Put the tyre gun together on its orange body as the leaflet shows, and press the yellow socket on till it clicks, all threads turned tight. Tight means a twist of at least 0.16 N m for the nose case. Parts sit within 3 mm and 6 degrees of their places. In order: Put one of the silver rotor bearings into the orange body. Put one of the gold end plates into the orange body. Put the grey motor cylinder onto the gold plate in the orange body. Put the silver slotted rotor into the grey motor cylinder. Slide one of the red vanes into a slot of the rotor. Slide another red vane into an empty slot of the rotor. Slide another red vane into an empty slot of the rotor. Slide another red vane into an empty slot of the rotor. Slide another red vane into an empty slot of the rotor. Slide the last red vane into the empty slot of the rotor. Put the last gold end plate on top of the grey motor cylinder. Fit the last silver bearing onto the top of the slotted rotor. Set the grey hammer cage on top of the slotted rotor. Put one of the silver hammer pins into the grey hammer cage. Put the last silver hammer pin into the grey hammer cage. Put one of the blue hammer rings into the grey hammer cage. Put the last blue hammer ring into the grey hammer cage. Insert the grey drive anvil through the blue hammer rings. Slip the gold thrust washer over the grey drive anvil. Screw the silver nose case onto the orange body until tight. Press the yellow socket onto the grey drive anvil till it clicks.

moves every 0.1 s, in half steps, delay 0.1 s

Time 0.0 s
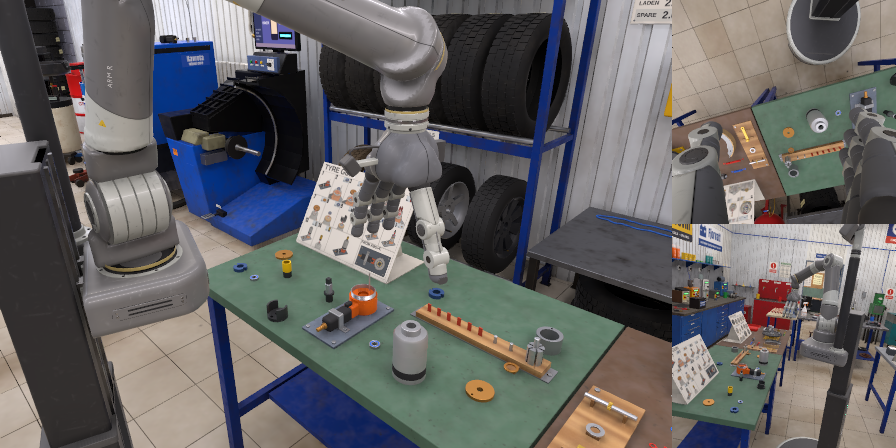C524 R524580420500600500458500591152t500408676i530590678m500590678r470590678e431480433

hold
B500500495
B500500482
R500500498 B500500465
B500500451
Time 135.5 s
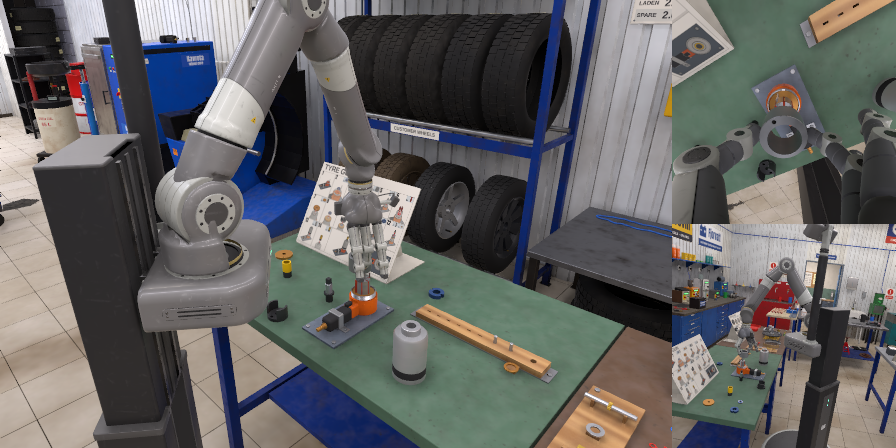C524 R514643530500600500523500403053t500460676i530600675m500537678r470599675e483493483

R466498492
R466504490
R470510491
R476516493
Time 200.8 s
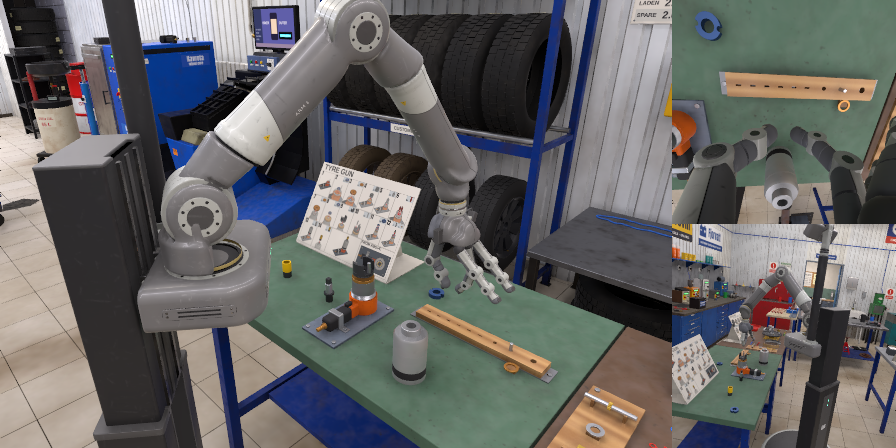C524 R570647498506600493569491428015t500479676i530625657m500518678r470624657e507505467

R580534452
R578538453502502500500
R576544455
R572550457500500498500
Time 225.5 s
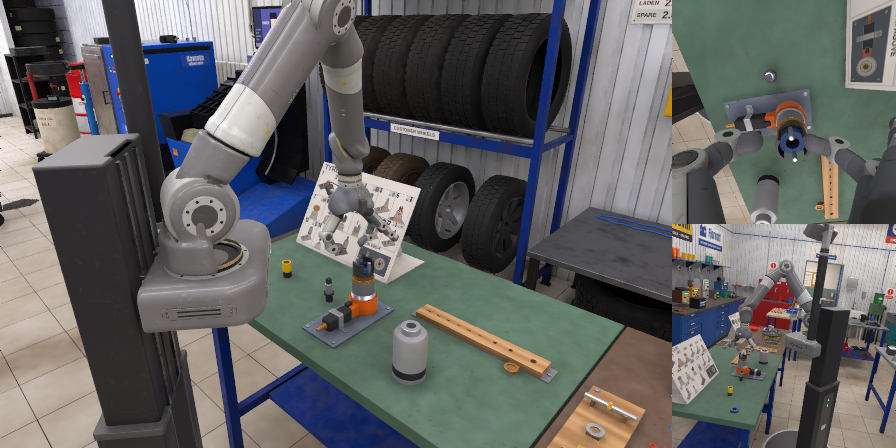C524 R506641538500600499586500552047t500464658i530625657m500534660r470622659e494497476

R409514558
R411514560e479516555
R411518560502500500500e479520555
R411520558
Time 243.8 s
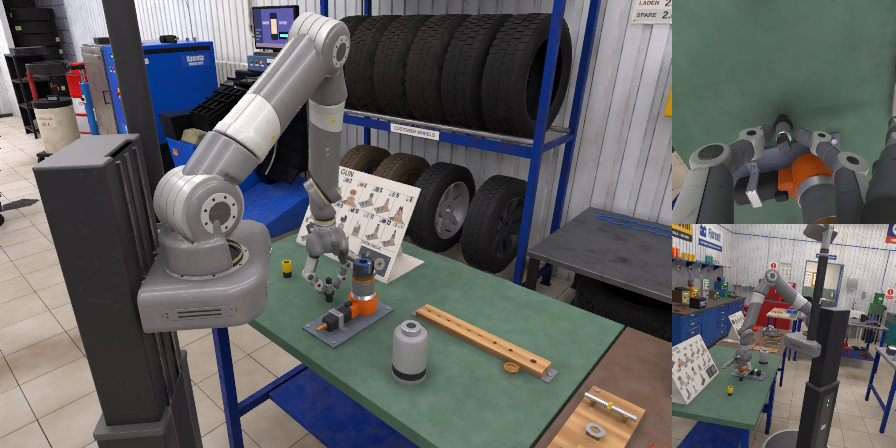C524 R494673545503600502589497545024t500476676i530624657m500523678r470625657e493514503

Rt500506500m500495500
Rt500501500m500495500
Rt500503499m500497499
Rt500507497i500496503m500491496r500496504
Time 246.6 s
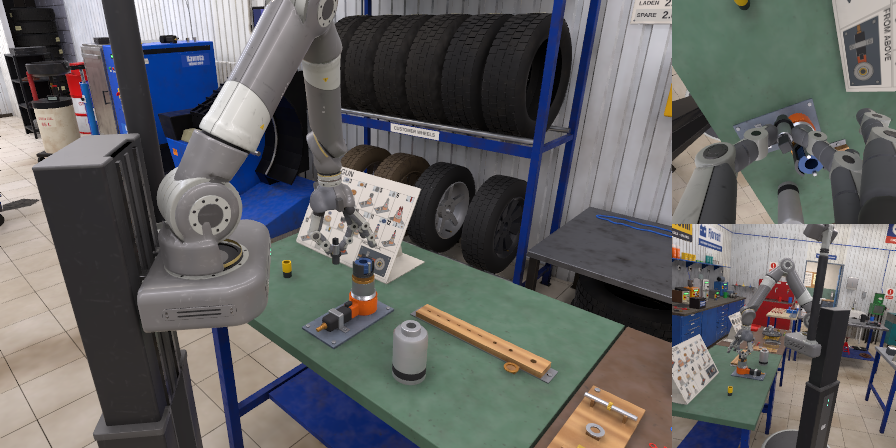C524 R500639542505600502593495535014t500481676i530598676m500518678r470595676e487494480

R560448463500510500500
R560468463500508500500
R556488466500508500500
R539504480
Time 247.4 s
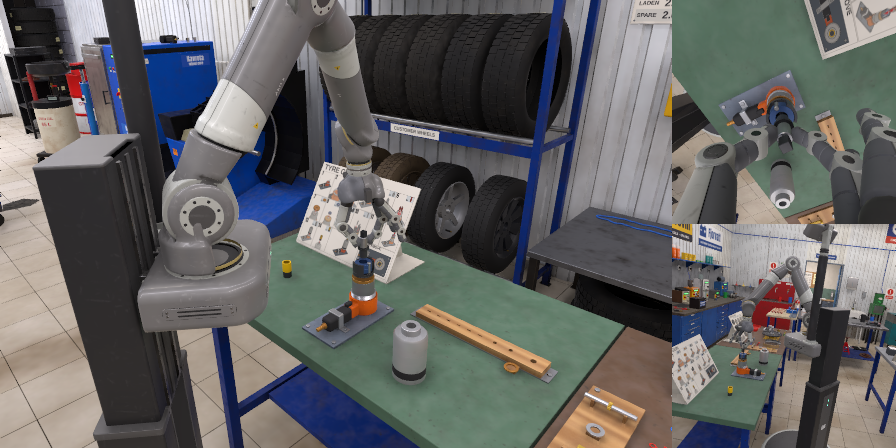C524 R516631532505600502596494527014t500481676i530598676m500518678r470595676e487490468

R500502498498500500500
R500506498
R500512500
R500516500500500498500
R500518498
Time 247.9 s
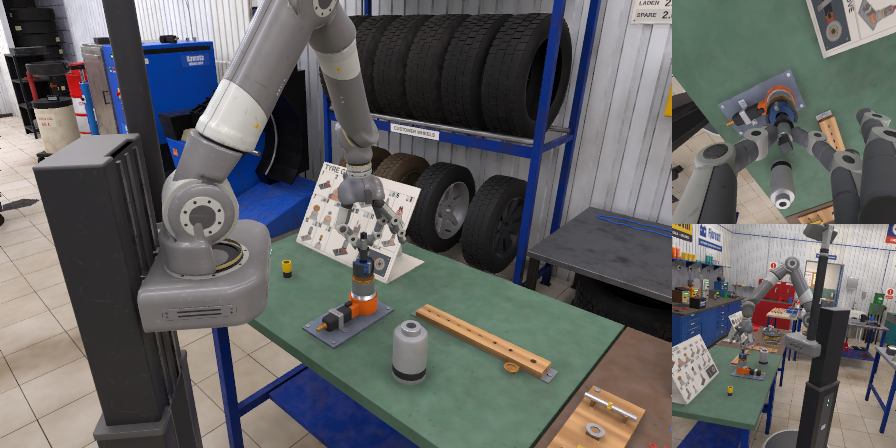C524 R517633532505600501596494527014t500481676i530598676m500518678r470595676e488491469

R498518500
R500516500
R500512500
R500506500
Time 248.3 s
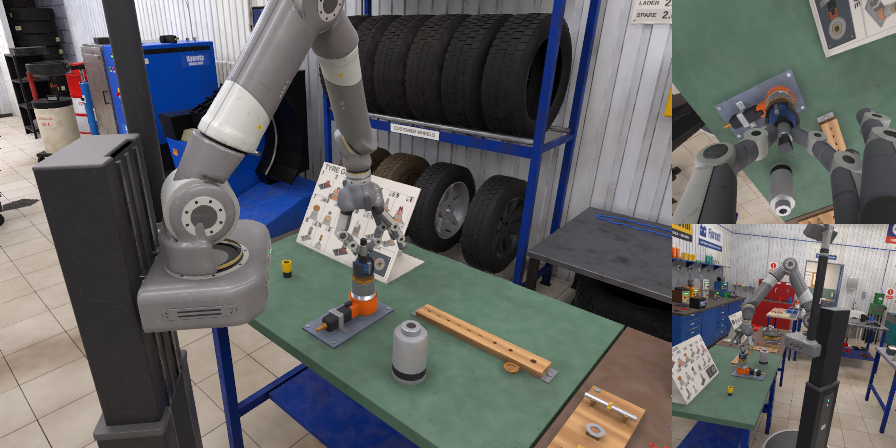C524 R517637531506600501596494527014t500481676i530598676m500518678r470595676e490492471

R500504500
hold
hold
hold
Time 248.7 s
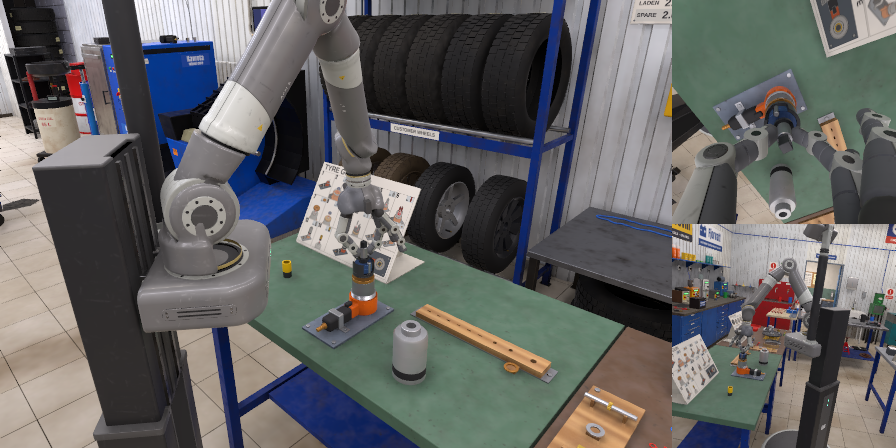C524 R517639532506600501596494527014t500481676i530598676m500518678r470595676e491493472

R500504498
R500508498
R500508500
R500504500
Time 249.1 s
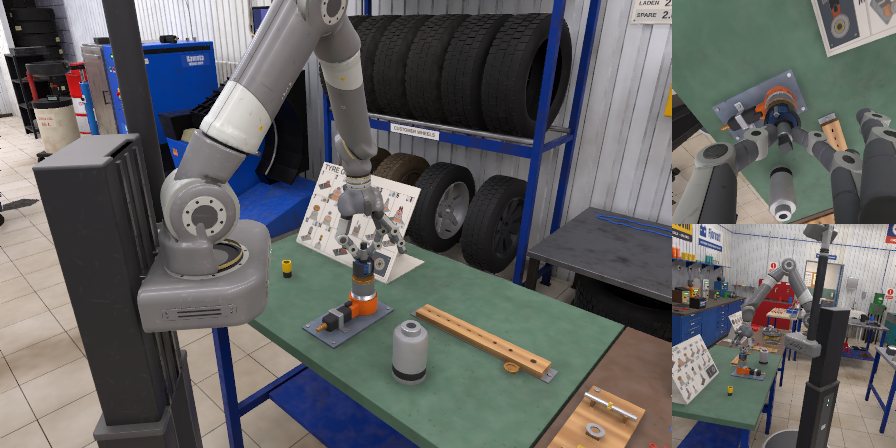C524 R517640531506600501596494527014t500481676i530598676m500518678r470595676e491494472

hold
hold
R500500500t500509497m500487495
Rt500503499m500496499
Rt500499500m500501500
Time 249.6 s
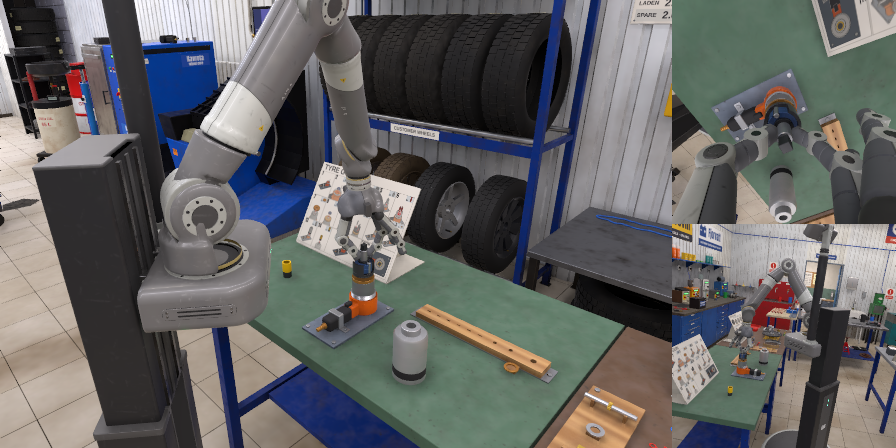C524 R517640531506600501596494527014t500481676i530598676m500518678r470595676e491494473

Rt500498500m500502500
Rt500497500m500503500
Rt500496500m500504500
Rt500494500i500513492m500504500r500514493
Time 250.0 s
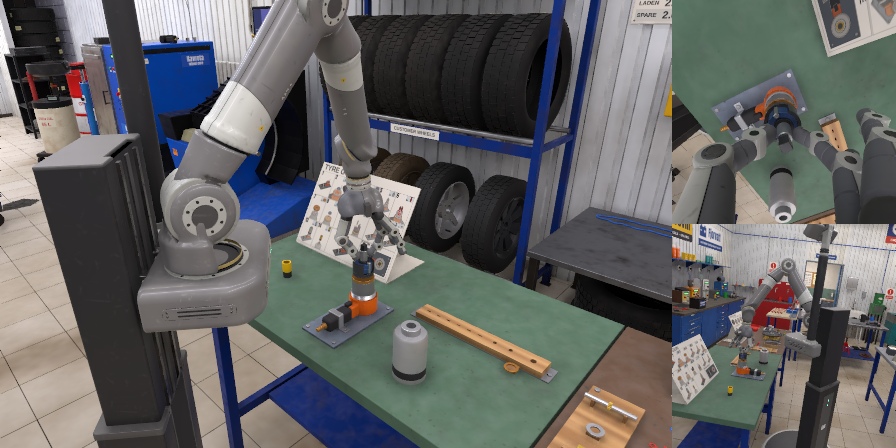C524 R517640531506600501596494527020t500478676i530598676m500522678r470595676e491494473

Ri500516490r500520489
Ri500516490m500502500r500520488
Ri500515489r500515489
R500498500i500511491r500511492
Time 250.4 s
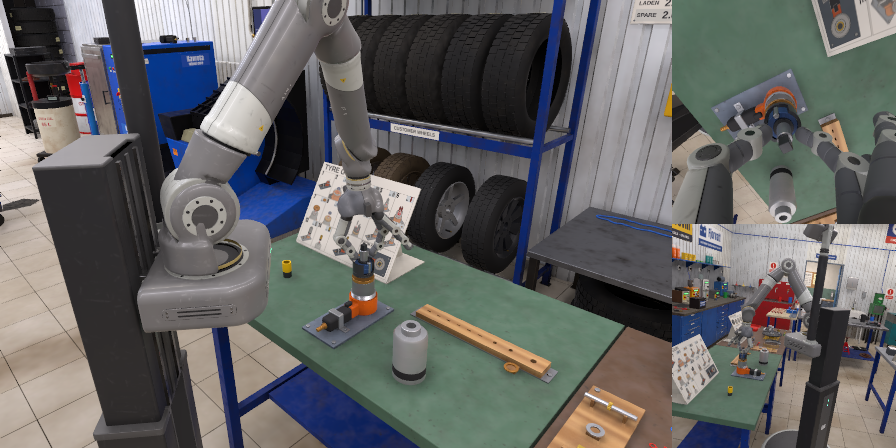C524 R517640531506600501596494527029t500473676i530615665m500525678r470615665e491494473

R500490500r500507494
R500478498
R500464498i500502498r500501498
R498456500r500504496
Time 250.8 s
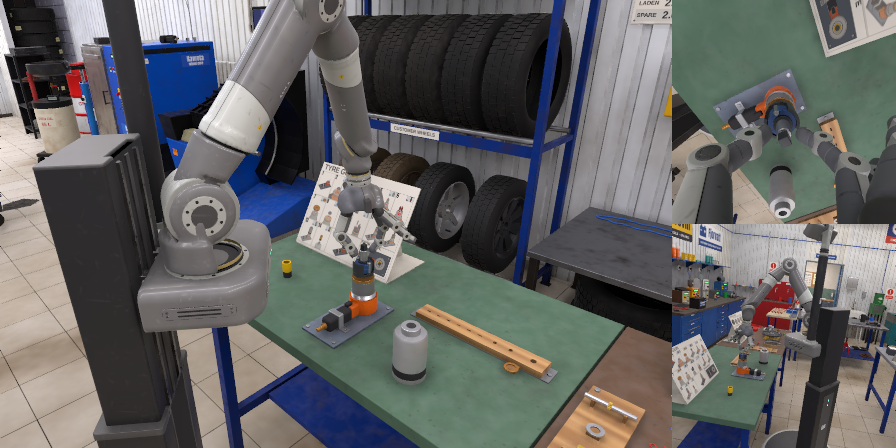C524 R517637531506600501596494527029t500472676i530624658m500525678r470621660e490493471

R498456500
R500466500r500505496
R500482500r500505496
R502494500r500503497
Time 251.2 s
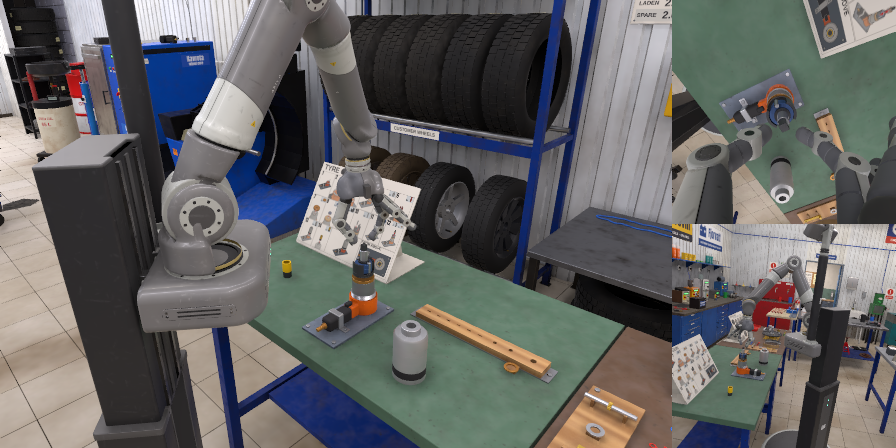C524 R516628531507600502596493527030t500472676i530624657m500525678r470623658e485489467

hold
hold
Rt500499500r500503497
Rt500490503m500509503
Rt500469507m500530506
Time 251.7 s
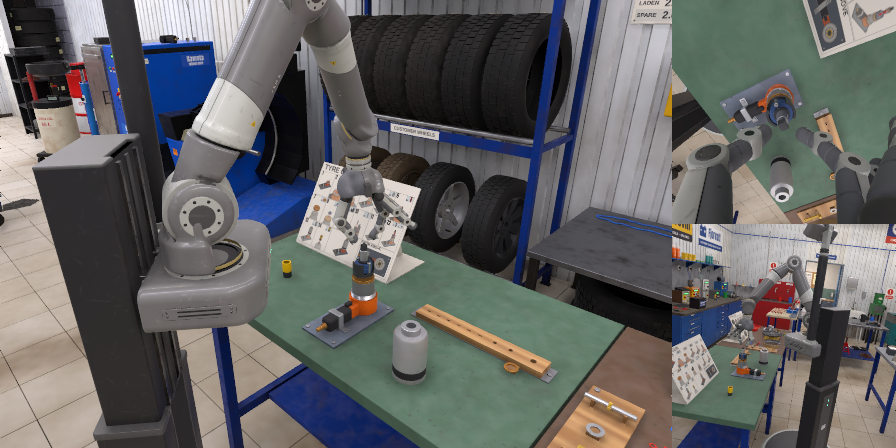C524 R517628531506600501596494527030t500472676i530624657m500525678r470622659e485489467

Rt500450504m500551503
Rt500446497m500551497
Rt500464494m500536494
Rt500480494m500517495
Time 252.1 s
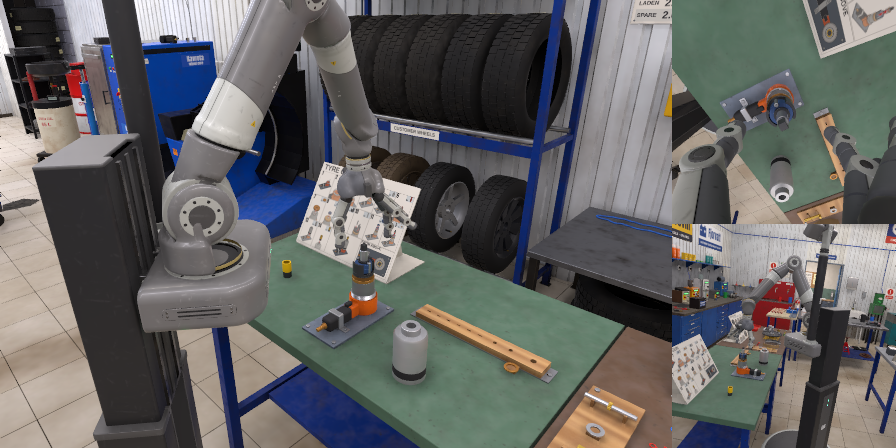C524 R517628531506600501596494527122t500428682i530624657m500573683r470622659e485489467

Rt500489496
hold
Rt500502499m500497500r500503497
R506496494500502500500t500513500m500489500
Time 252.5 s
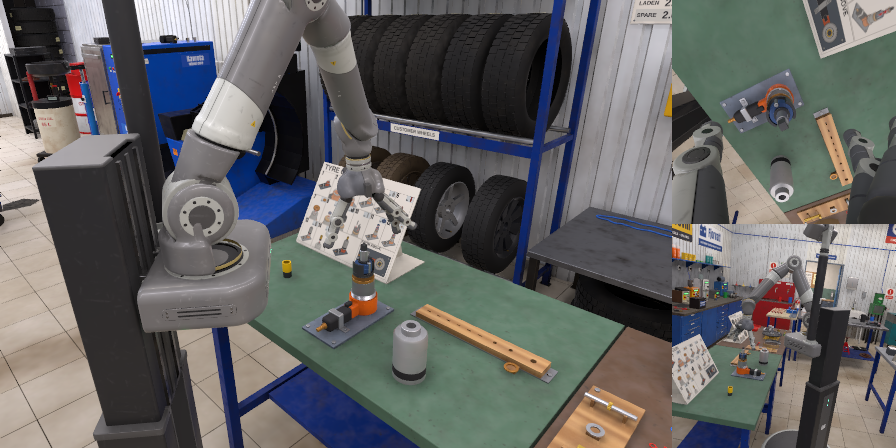C524 R517628531506600501596494527152t500407676i530624657m500590678r470622659e485489467

R515494489500504500500m500489500
R527496479500506502500t500509499m500490499r500503497
R535500472500508502500t500507499m500490499
R544506466500512500500t500507499m500489499
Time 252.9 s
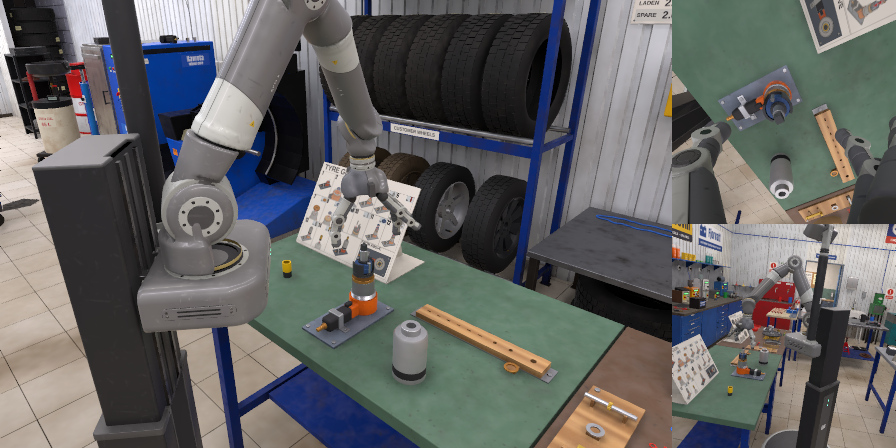C524 R520627529506600501597494524134t500420677i530624657m500577679r470621660e485488465

R548508462500514500500t500507499m500488500
R548510462500514500500t500507499m500487500
R548512462500514500500t500507500m500487500
R548514462500516500500t500508500m500488500
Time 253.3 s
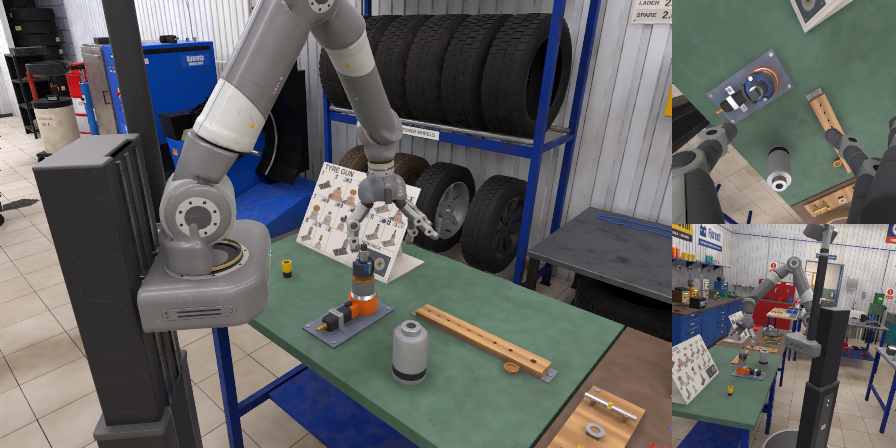C524 R530629521505600501599495515111t500428676i530624657m500562678r470621660e488490462

R546514464500516500500t500509500m500488499e525514483
R548514464500516500500t500509500m500488494
R546514462500516502500t500510500m500488489
R546516464500516500500t500510500m500487484
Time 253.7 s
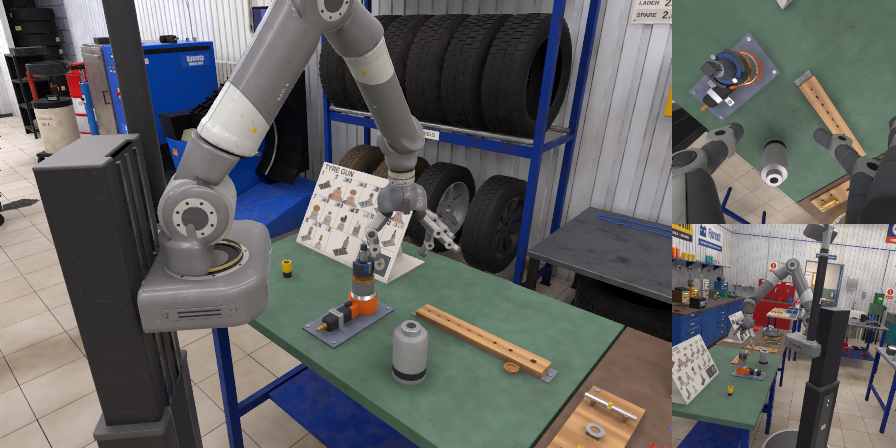C524 R541632512505600500600495502086t500437676i530624657m500546676r470621661e494492459

R546518464500516500500t500510500m500489488
R546518464500518500500t500510499m500491494
R548518464500518500500t500512492m500497499
R546518464500518500500t500512487m500497500
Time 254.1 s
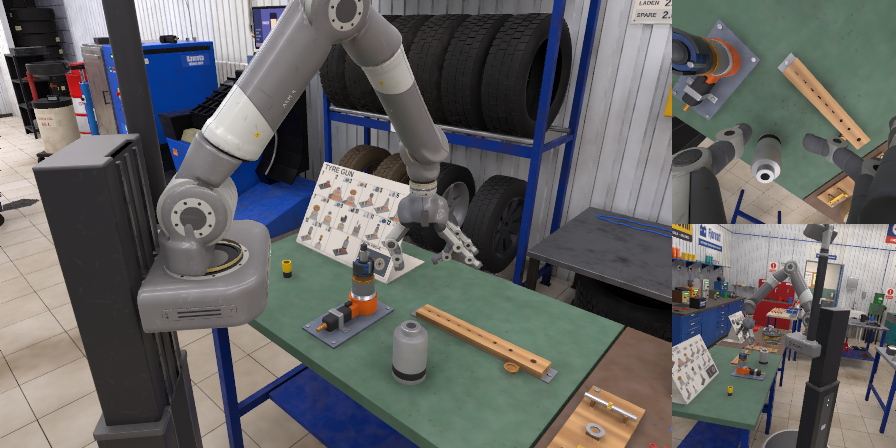C524 R551636504503600500599496489059t500448676i530624657m500531660r470621661e499496456

R546520464500518500500t500512484
R546522464500516500500t500511489
R546522464500516500500t500507496m500499499
R544522464500518500500t500497505i500498502m500496498r500503498
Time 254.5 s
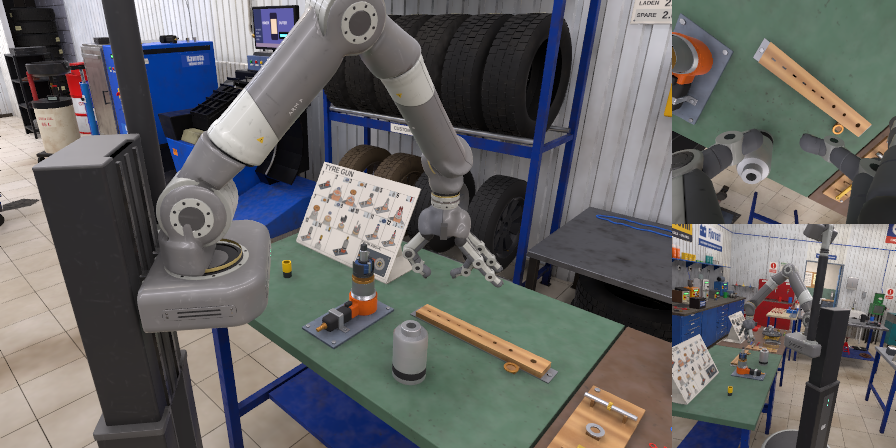C524 R561641496502600499597497476040t500465660i530624657m500528660r470621661e505501454

R544522466500518500500t500494504i500501500m500501500r500504496
R544524464500518500500t500500498m500501501
R544526464500518500500t500504496m500502501
R544528466500518500500r500501499
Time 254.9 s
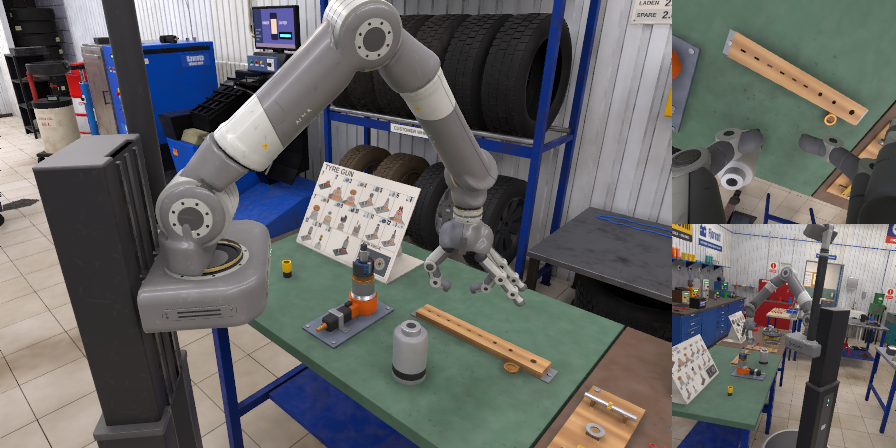C524 R571646488502600499593498462041t500463661i530625657m500528660r470624658e511506452

R543528468500516500500i500501499
R542530468500516500500t500503499
R540532466502516500500
R540534468502516498500t500502500i500502498
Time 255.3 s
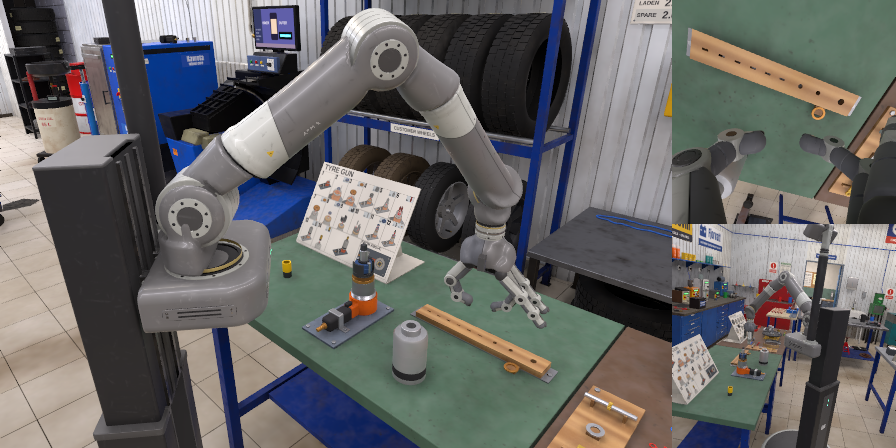C524 R581653481500600499587499450037t500467658i530623658m500528660r470624657e518514450

R540536468500516498500e527538485
R535538472500514500500
R533540473500514500500
R531546475500514498500
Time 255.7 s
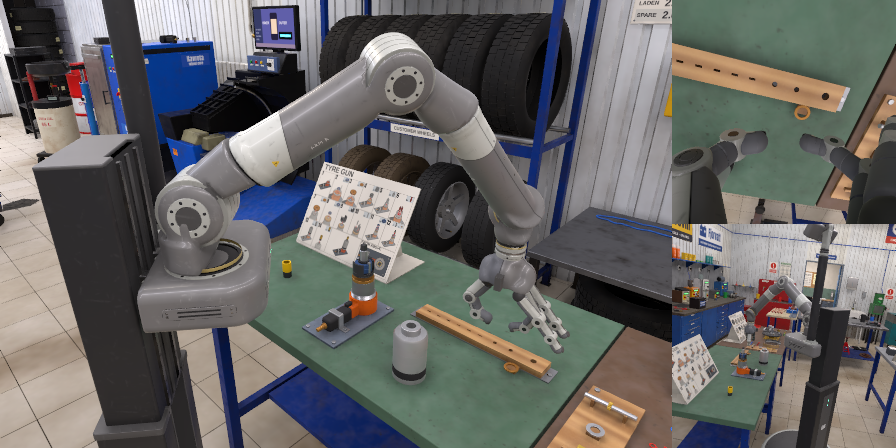C524 R590661474500600500580500440036t500469658i530623659m500528660r470624657e524523447

R527548479500512498500
R519546485500510500500
R512540491500508500500
R506530494500506498500
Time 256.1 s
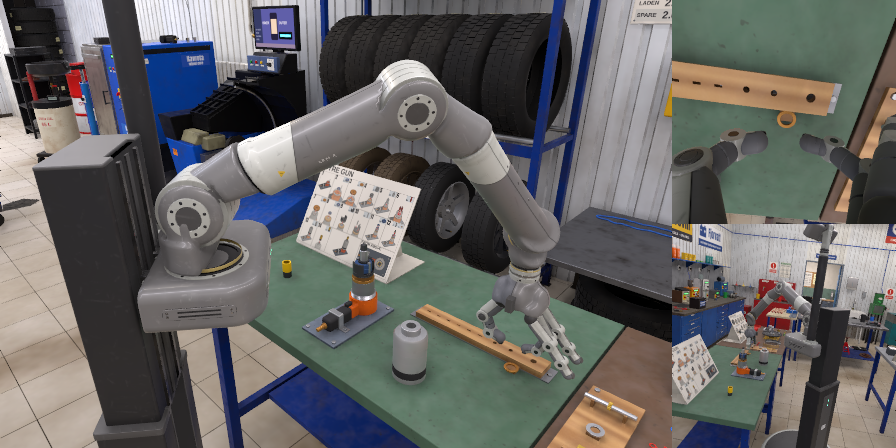C524 R595671469499600500574500433036t500469658i530623659m500528660r470624657e529533446

R502518498500504498500
hold
hold
hold
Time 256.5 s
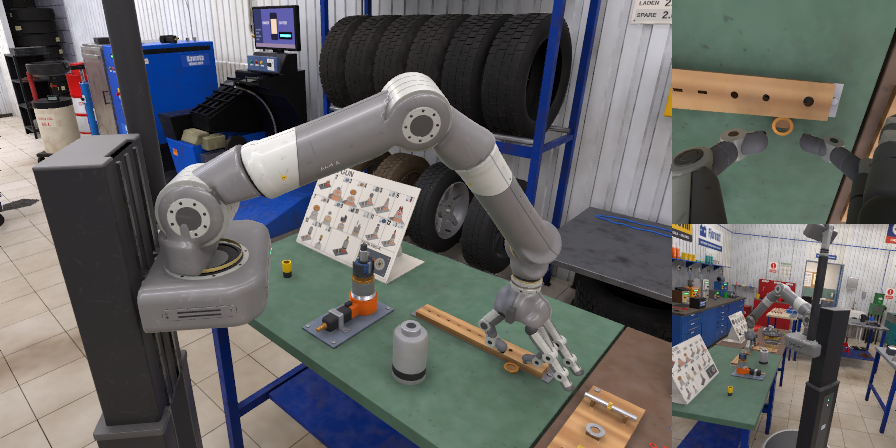C524 R596676468500600500572500430036t500469658i530623659m500528660r470624657e531536447

R500510500
R500520500
R498524500
R498524500
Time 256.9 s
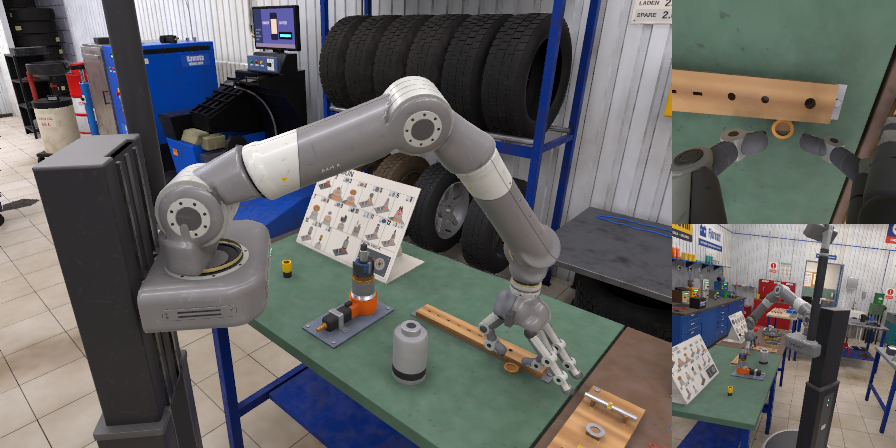C524 R596679468500600500572500430036t500469658i530623659m500528660r470624657e532538447

R500520500
R500514500
R500510500
R500508500
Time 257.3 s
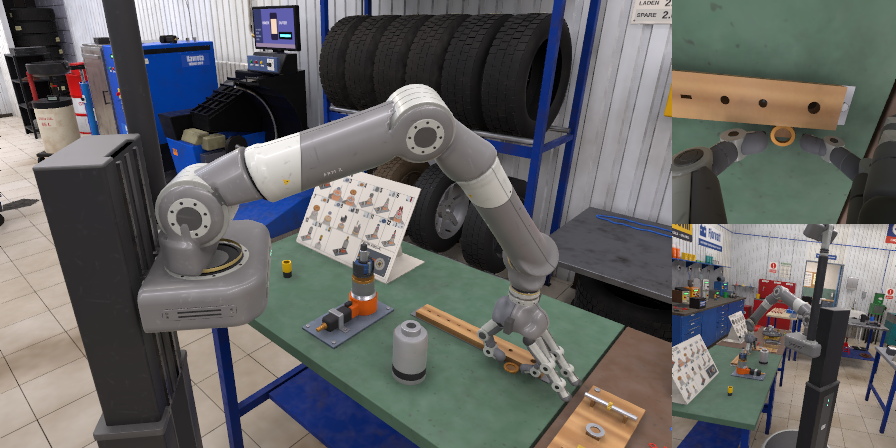C524 R596683468500600500572500430036t500469658i530623659m500528660r470624657e533541447

hold
hold
Rt500504500i500502498m500496500
Rm500495500
Rt500504500m500495500
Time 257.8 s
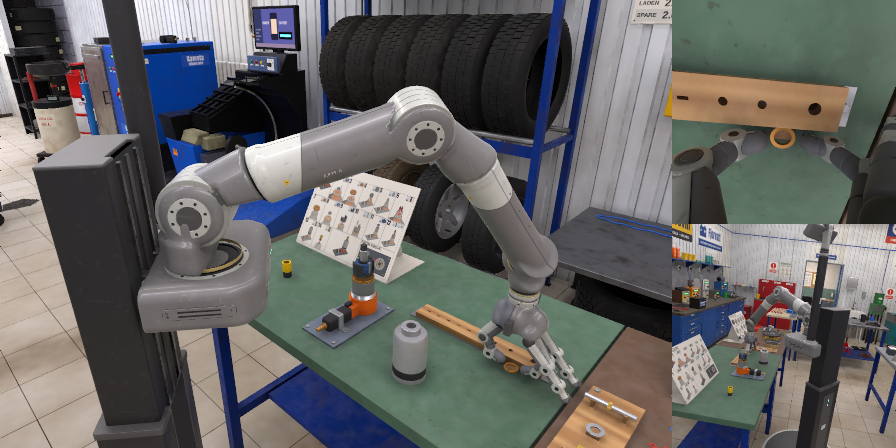C524 R596684468500600500572500430034t500470658i530623659m500528660r470624657e533542447

Rt500503500m500495500
Rt500503500m500495500
Rt500503500m500495500
Rt500499499m500499499
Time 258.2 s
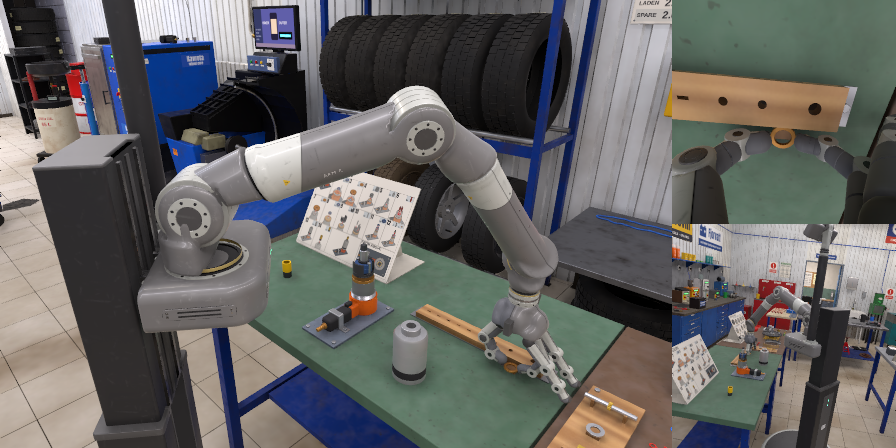C524 R596683468500600500572500430024t500474659i530622660m500521661r470624657e533542447

Rt500501498i500502498m500496498r500498502
Rt500503498i500497502m500494497r500493506
Ri500493506r500493506
Rt500504498i500492506m500494497r500492506
Rt500505498i500494504r500492506
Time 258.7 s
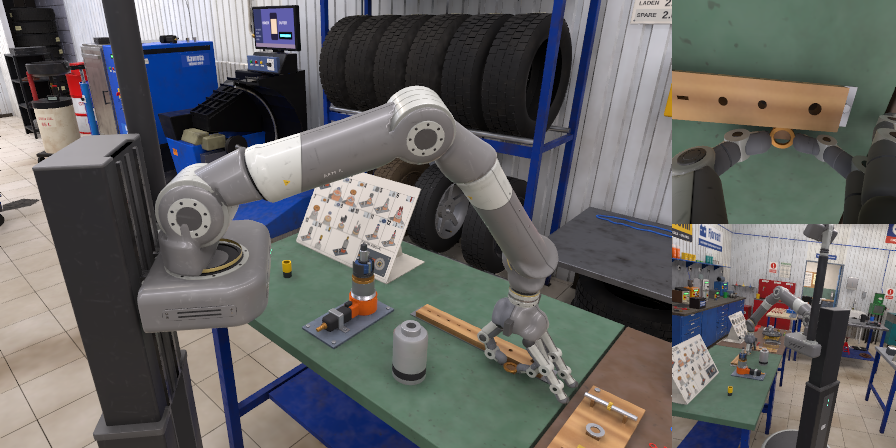C524 R596684468500600500572500430024t500473658i530616665m500521660r470619661e533542447

Ri500495503r500492506
R500498500i500494504r500492505
R500496500i500493504r500492505
R500494500i500493504m500493497r500492505
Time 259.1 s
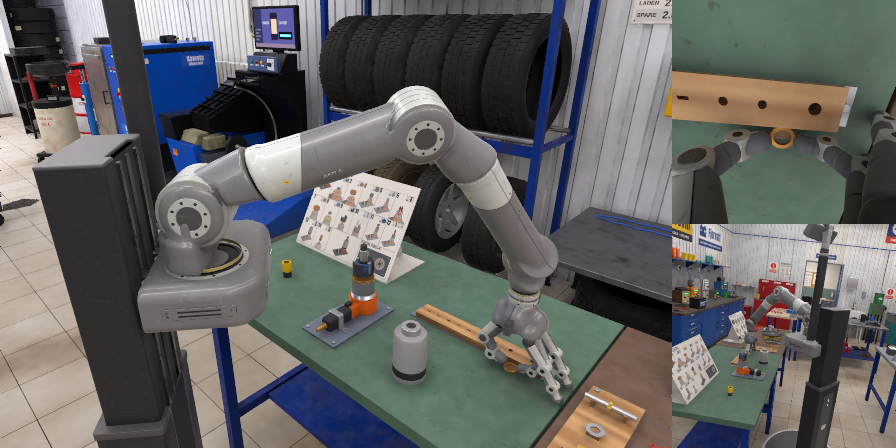C524 R596683468500600500572500430024t500474658i530609669m500521660r470610668e533541447

R500492500r500492505
R500486500i500495502r500492504
R500482500
R500482500i500496502r500496502
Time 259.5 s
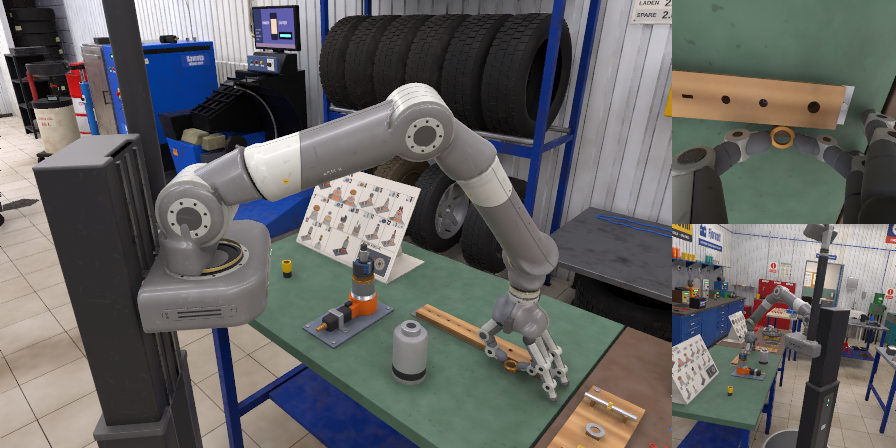C524 R596682468500600500572500430024t500474658i530601674m500521660r470600674e532540447

R500484500i500495502r500497501
R500490500
hold
hold
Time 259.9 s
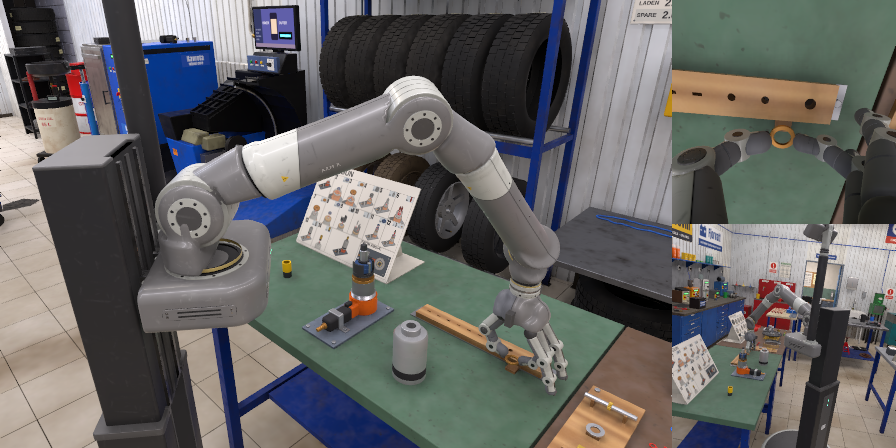C524 R596678468500600500572500430024t500474658i530595676m500521660r470595676e532538447

R498484502
R494464504
R481446513
R469436525e472442499
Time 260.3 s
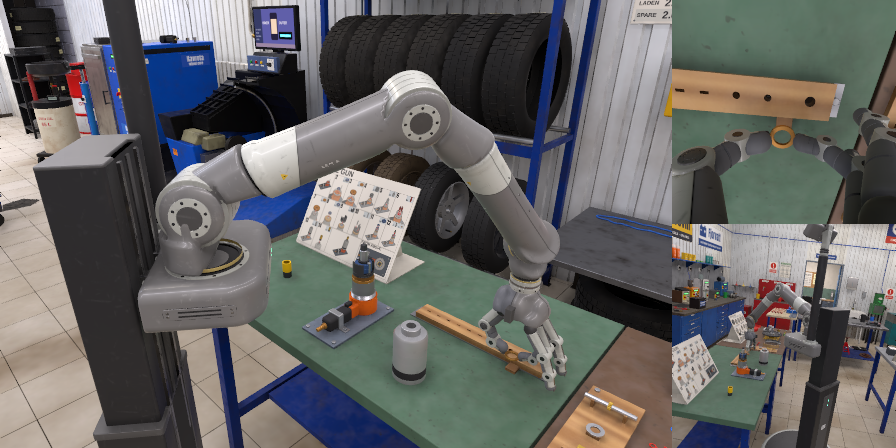C524 R596674469500600500572500430024t500474658i530594676m500521660r470595676e530534447

R454432538e466434506
R442434545e459432518
R436440553
R431446555
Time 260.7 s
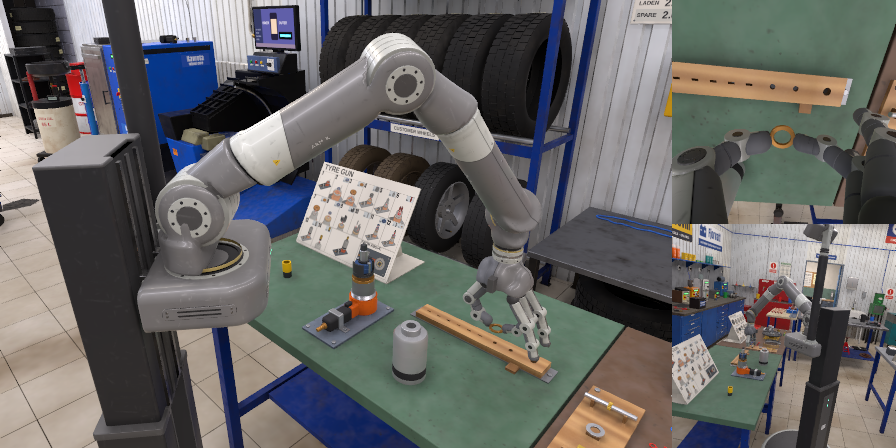C524 R586660477501600500572499430024t500474658i530594676m500521660r470595676e522520449

R429452557
R427456557
R425460559
R425464561
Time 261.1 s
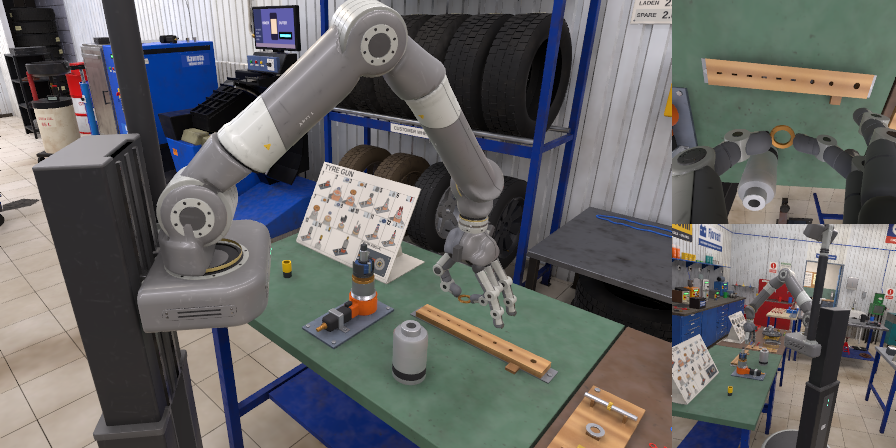C524 R570649489501600500572499430024t500474658i530594676m500521660r470595676e512507456

R425466561
R425468561
R423470561
R423470561
